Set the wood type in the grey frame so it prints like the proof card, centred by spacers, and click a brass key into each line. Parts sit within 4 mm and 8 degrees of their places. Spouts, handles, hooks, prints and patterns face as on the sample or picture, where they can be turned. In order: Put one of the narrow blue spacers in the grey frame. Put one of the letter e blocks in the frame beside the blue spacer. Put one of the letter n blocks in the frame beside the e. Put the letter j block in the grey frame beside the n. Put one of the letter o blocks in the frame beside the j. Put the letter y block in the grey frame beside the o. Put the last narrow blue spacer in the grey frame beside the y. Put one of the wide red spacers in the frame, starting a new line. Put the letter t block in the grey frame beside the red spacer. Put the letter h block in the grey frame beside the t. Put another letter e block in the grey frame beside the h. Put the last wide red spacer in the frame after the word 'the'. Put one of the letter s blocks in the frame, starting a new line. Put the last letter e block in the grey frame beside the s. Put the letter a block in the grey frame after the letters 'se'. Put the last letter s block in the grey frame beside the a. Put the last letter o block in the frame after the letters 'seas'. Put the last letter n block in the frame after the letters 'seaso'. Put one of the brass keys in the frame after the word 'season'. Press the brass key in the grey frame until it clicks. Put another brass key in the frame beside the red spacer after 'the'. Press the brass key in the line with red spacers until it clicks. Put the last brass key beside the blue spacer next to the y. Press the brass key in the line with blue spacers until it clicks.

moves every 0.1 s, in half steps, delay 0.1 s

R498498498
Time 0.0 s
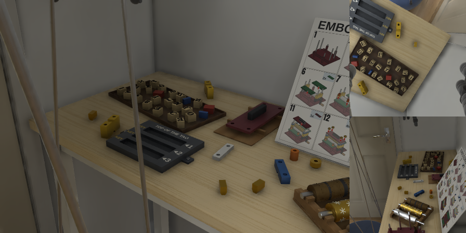C525 R457532469501600500405501531152t500408677i515590678m485590678e555408459

hold
hold
R496498500
hold
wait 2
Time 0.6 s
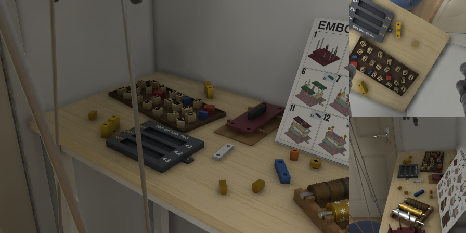C525 R457532469500600500405500531152t500408677i515590678m485590678e555408459

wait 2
Rt500501500i500499500m500499500
R500504502t500509500i500491500m500491500
R505512507500502500500t500512500i500488500m500488500
R511522513500504500500t500511499i500489499m500489499
R516530520500506500500t500508499i500490499m500490499
R520536524500510500500t500506500i500489500m500489500
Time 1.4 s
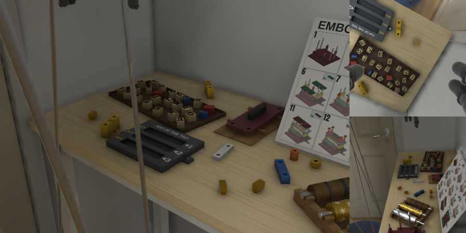C525 R460537472500600500406500534130t500423676i515575678m485575678e557412459

R521542526502512500500t500506500i500488500m500488500
R519544526502512500500t500506500i500488500m500488500
R519542528500512500500t500507500i500488500m500488500e510528497
R521542528500514500500t500508500i500488500m500488500
R523542529502516500500t500509500i500488500m500488500
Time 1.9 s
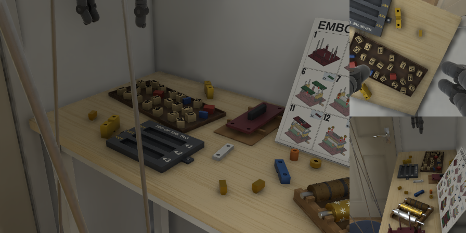C525 R466549479500600499410501545101t500433677i515556678m485556678e561420457

R523544527502516500500t500509500i500489500m500489500
R521544526502514500500t500509500i500495500m500495500
R521542526500512500500t500510500i500496500m500496500
R521542528500512500500t500510500
R521542528502512500500t500499500e502526496
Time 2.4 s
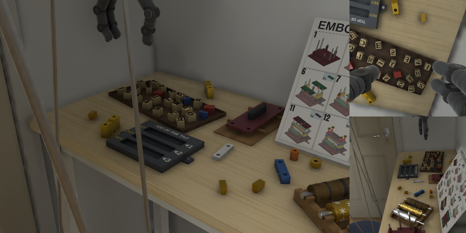C525 R472560486500600499416500555078t500446677i515547678m485547678e563427456

R520540524502510500500t500501500i500496500m500496500
R516532520502508500500t500504500i500499500m500499500
R512524515t500504500i500498500m500498500
R507514511502502498500t500508499i500496499m500496499
R503506506500502498500t500501500i500501500m500501500
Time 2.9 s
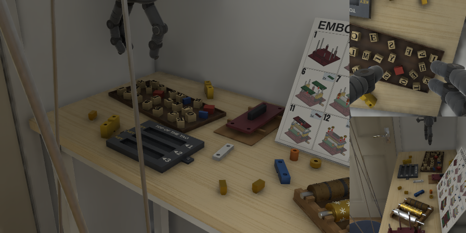C525 R477569492500600500420500561071t500451677i515544678m485544678e564433454

Rt500501500
R498500498
Ri500502500m500502500
R498498498
hold
hold
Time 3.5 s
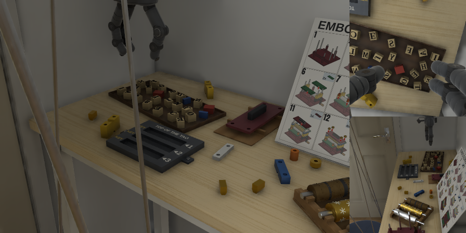C525 R477570493500600500421500561070t500453677i515545678m485545678e564434455

R496496498
R494494497
hold
hold
hold
R507504493500486500500t500508500i500492500m500492500
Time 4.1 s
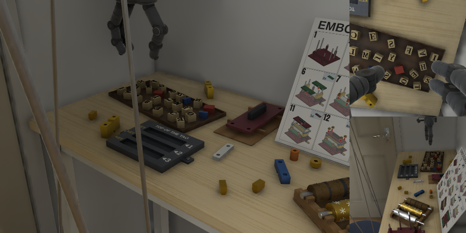C525 R477569492500600500421500561070t500453677i515546678m485546678e564434455

R518508484500470500500t500512500i500488500m500488500
R527512475500450500500t500512500i500488500m500488500e521486490
R533514469500432500500t500512500i500488500m500488500e521482490
R536516468500414500500t500512500i500488500m500488500e519474492
R536518466500404500500t500512500i500488500m500488500e515474494
